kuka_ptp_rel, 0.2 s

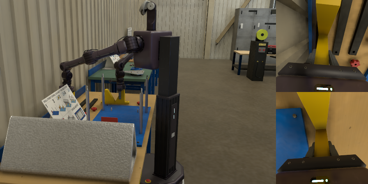R joints 82 14 -123 91 -56 -8 135, 406 -48 52, -1 -1 -100, 53 -85 0, 40. L joints 69 31 -84 34 -68 -9 30, 616 374 78, 6 5 -100, -86 -50 -8, 40. Torso joints 788. Base. Camera -1055 1644 715, 58 -77 -27, -80 -60 2

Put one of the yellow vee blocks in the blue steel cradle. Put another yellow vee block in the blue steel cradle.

R: PTP_REL {A1 2.87, A2 1.80, A3 2.23, A4 4.06, A5 -3.12, A6 0.79, A7 1.82}
R: GRIP(29.8)
L: PTP_REL {A1 1.56, A2 4.29, A3 1.77, A4 8.43, A5 -3.79, A6 -2.29, A7 3.86}
L: GRIP(29.9)
